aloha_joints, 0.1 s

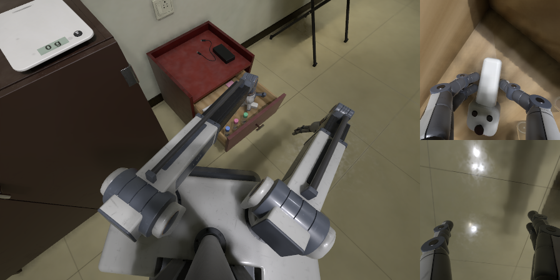R joints 37 73 98 0 -74 -94, 446 -468 63, 0 1 -100, 55 84 1, 126, tips 0 -75 146, 12 74 147, -12 74 147. L joints -27 73 262 7 -58 16, 676 -179 21, 18 -21 -96, -97 12 -21, 35, tips 0 25 144, 12 -26 146, -12 -29 147. Torso joints 165. Camera 21 5 894, 41 4 -91, 9 -100 0
[-0.472, 1.273, 0.262, 0.127, -1.011, 0.273, 0.28, 0.000, 0.025, 0.144, 0.012, -0.026, 0.146, -0.012, -0.029, 0.147, 0.648, 1.282, 0.098, 0.005, -1.286, -1.642, 1.00, 0.000, -0.075, 0.146, 0.012, 0.074, 0.147, -0.012, 0.074, 0.147, 0.165]

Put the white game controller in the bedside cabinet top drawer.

[-0.473, 1.269, 0.262, 0.126, -1.006, 0.274, 0.41, 0.000, 0.038, 0.146, 0.012, -0.032, 0.146, -0.012, -0.033, 0.147, 0.648, 1.282, 0.098, 0.005, -1.286, -1.642, 1.00, 0.000, -0.075, 0.146, 0.012, 0.074, 0.147, -0.012, 0.074, 0.147, 0.165]
